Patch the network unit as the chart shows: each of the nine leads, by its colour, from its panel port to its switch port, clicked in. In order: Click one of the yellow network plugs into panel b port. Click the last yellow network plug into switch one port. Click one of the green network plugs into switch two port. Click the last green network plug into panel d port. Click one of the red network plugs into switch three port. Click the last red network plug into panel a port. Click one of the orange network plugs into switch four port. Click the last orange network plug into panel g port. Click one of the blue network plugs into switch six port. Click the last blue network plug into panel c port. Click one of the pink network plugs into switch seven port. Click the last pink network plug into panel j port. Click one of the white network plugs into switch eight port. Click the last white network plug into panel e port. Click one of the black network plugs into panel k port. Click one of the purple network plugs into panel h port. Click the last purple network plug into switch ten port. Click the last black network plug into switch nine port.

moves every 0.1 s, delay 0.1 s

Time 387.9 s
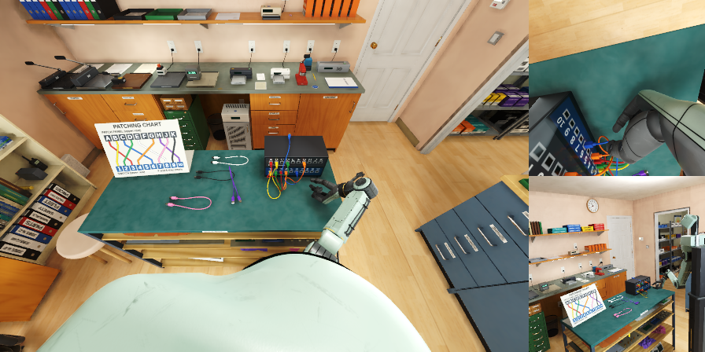C552 R562684380431521570502596474008t519537649i521576650m508553589r486549579e541652283 E530552

R500487497497498486500
R496487511496498483500
R494486518496498482500
R494486518497498482500
R493485516498498483500
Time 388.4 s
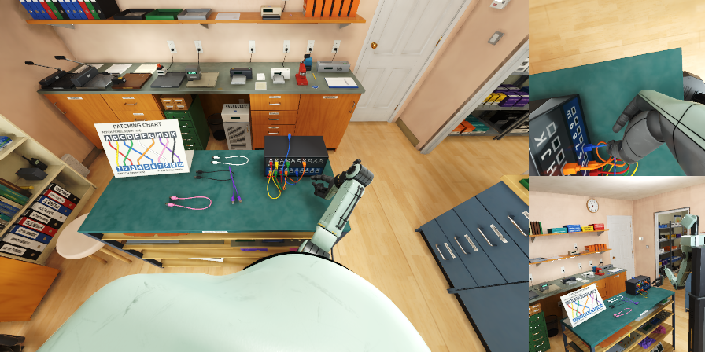C552 R562677382439544566531590469008t519537649i521576650m508553589r486549579e537653284 E530552

R493483515498498483500
R494481516498498482500
R494480516499498482500
R493480515500498482500
R491478514500497482500
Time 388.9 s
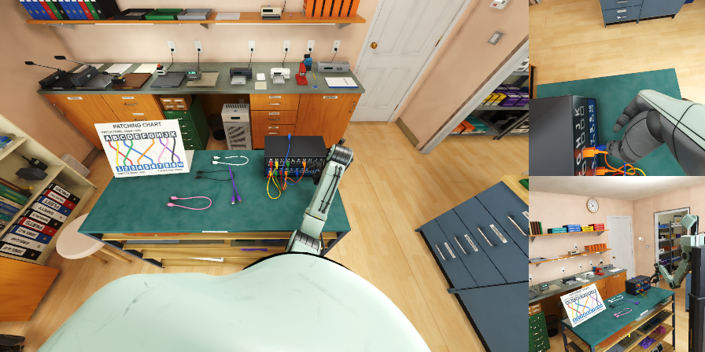C552 R559668390455564562560573468008t519537649i521576650m508553589r486549579e531651293 E530552

R489477512500497482500
R487478511500497482500
R483478511500497482500
R481477513500497483500
R479477516501497483500
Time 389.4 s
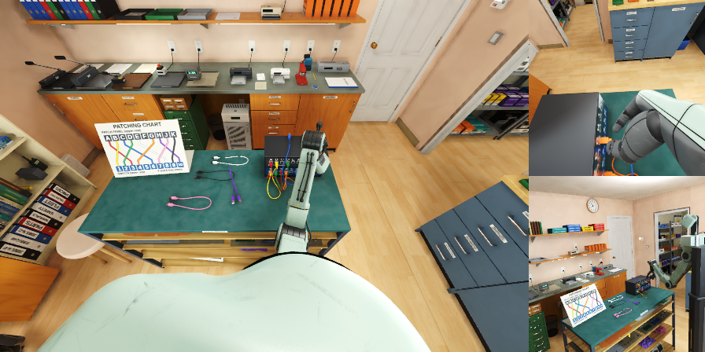C552 R553656397476577560583548472008t519537649i521576650m508553589r486549579e522649299 E530552

R477479520501496482500
R475483528501495483500
R474487537502495484500
R476491543502495485500
R478495544501496487500
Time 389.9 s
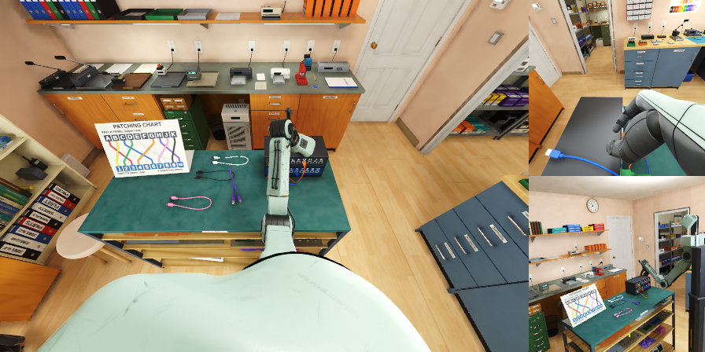C552 R540647413496580560596519481008t519537649i521576650m508553589r486549579e510645307 E530552

R482498539501497489500
R485499533501497491500
R489499525501498493500
R493499517502499495500
R498499509
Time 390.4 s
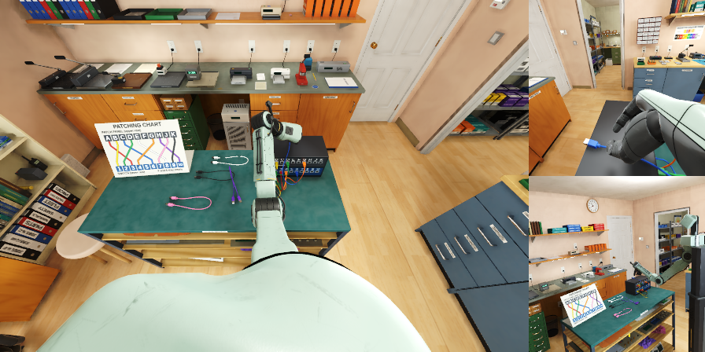C552 R532645431508579560599501486008t519537649i521576650m508553589r486549579e502635317 E530552

R500500502
hold
hold
R501504505t500499500i499501500
R503509511500499500500t500495500i499504500
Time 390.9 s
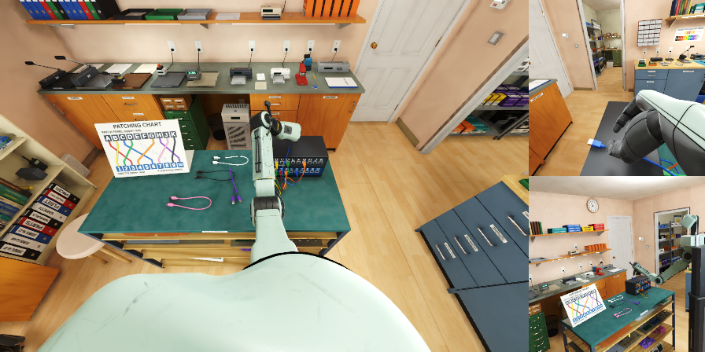C552 R532645433509578561599500486008t519537649i521576650m508553589r486549579e501634318 E530552

R504513516
R505516518500499500500
R504518517500499500500
R503518515500499500500
R502516510
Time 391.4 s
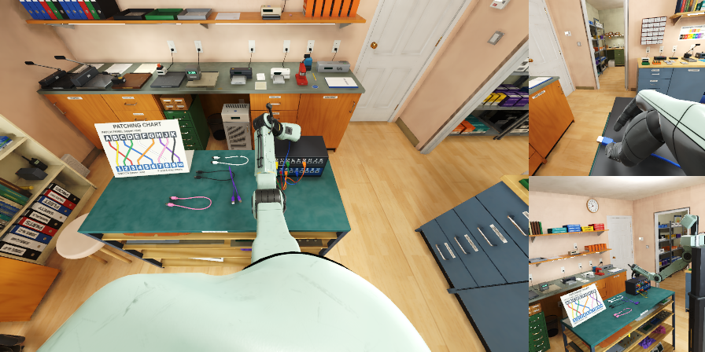C552 R534654442508579561599499488015t519532649i520579650m508553589r486549579e502629322 E530552

R501512506
R500507503
hold
R500503500
hold
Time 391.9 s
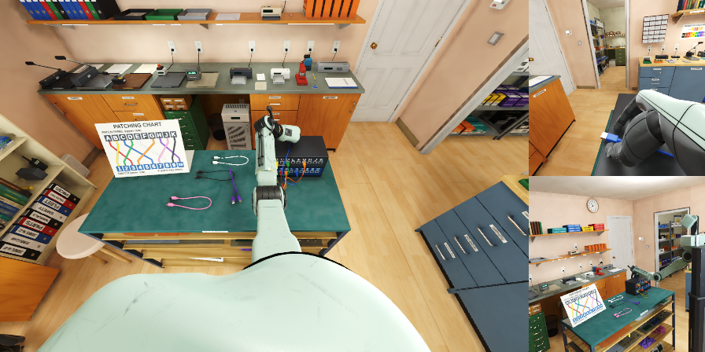C552 R534657444507579561599500488014t519533649i520579650m508553589r486549579e502627324 E530552

hold
R500502501
R500501501
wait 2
Rt500505500i500496500
Rt500506500i501494500
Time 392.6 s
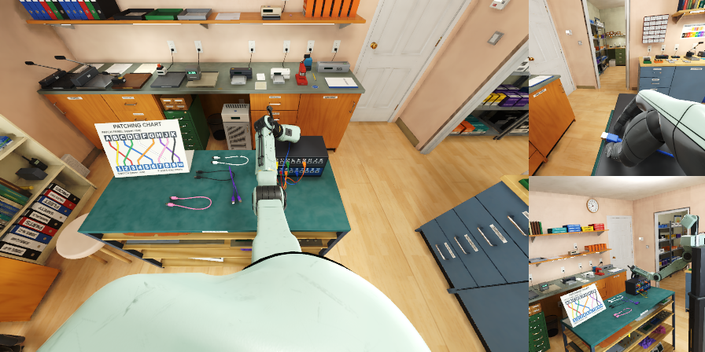C552 R534657444507579561599500489014t519533649i520579650m508553589r486549579e503627324 E530552

Rt500506500i501494500
Rt500506500i501494500
Rt500506500i501494500
Rt499507499i500494500
Rt499508499i500494500
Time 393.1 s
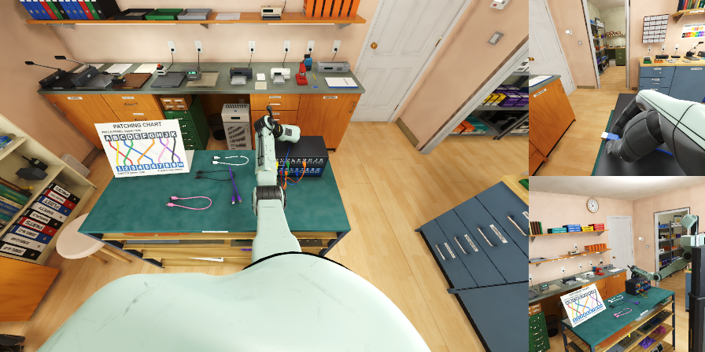C552 R534657444507579561599500489004t520538650i522571651m508553589r486549579e503627324 E530552

Rt499505499i500497499
Rt500510497i501492497m500500498r500500498
Rt500514495i502488495m500500496r500500496
Rt500516495i502487495
Ri502487495m500500496r500500497
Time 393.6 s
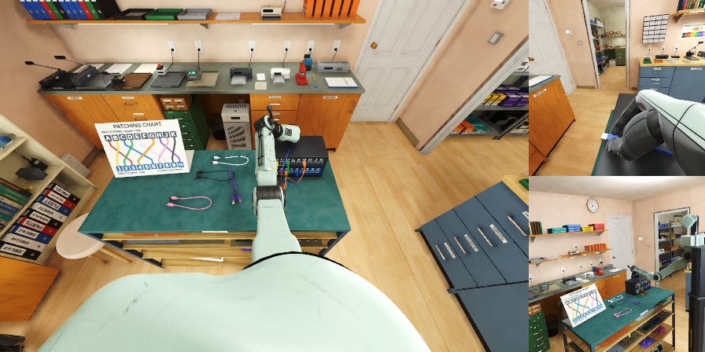C552 R534657444507579561599500488001t520540649i522568650m508553587r486549577e503627324 E530552

Rm500500496r500500497
Ri502487496m500500496r500500497
Rm500500496r500501497
R501497500m500500496r500501497
R501489500
